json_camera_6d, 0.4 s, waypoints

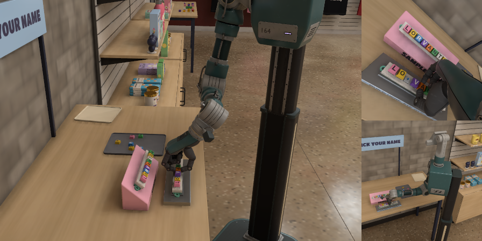R -9 163 1203, -1 92 40, -100 -2 1, 5, tips 19 32 107, 18 60 108, 7 43 67, -10 40 59, -21 39 54. Base. Camera 678, 2 -91 -41
{"arm": {"position": [-0.009, 0.163, 1.203], "rotation": [-0.015, 0.402, -0.916, -1.000, -0.019, 0.008], "gripper": 0.005, "thumb": [0.019, 0.032, 0.107], "index": [0.018, 0.060, 0.108], "middle": [0.007, 0.043, 0.067], "ring": [-0.010, 0.040, 0.059], "little": [-0.021, 0.039, 0.054]}, "base": [0.000, 0.000, 0.000]}

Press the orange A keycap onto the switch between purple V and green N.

{"arm": {"position": [-0.010, 0.162, 1.203], "rotation": [-0.015, 0.410, -0.912, -1.000, -0.026, 0.004], "gripper": 0.000, "thumb": [0.021, 0.055, 0.092], "index": [0.023, 0.038, 0.093], "middle": [0.007, 0.044, 0.063], "ring": [-0.010, 0.041, 0.057], "little": [-0.021, 0.041, 0.051]}, "base": [0.000, 0.000, 0.000]}
